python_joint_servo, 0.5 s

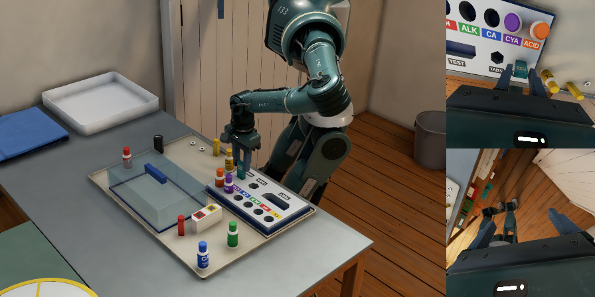R joints -7 118 27 128 123 -87 46, 306 -294 350, 0 0 -100, 0 -100 0, 110. L joints 17 91 -49 136 66 -68 89, 257 340 78, 0 0 -100, 62 -78 0, 34. Torso joints 438. Base. Camera 353 1710 985, -2 -85 -53, -100 3 0
right.servo_j([-0.115, 2.060, 0.472, 2.243, 2.155, -1.513, 0.801])
right.gripper.move(0.110)
left.servo_j([0.291, 1.581, -0.847, 2.368, 1.160, -1.184, 1.545])
left.gripper.move(0.034)
torso.move(0.438)
base.move(0.000, 0.000, 0.000)

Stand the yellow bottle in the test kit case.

left.servo_j([0.417, 1.356, -0.745, 2.414, 1.201, -1.509, 1.650])
